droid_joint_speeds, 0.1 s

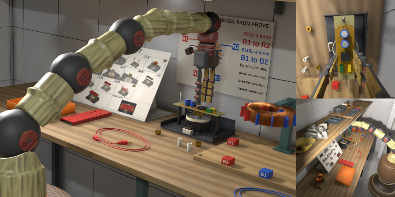R joints 3 52 4 36 0 88 88, 833 -45 136, -1 0 -100, 100 -2 -1, 41. Torso joints 31. Base. Camera -682 -997 585, 76 60 -25, 63 -77 6

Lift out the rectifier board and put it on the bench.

[0.00, -0.02, 0.07, 0.08, 0.00, -0.13, 0.03, 0.87, 0.000, 0.000, 0.000, 0.00]
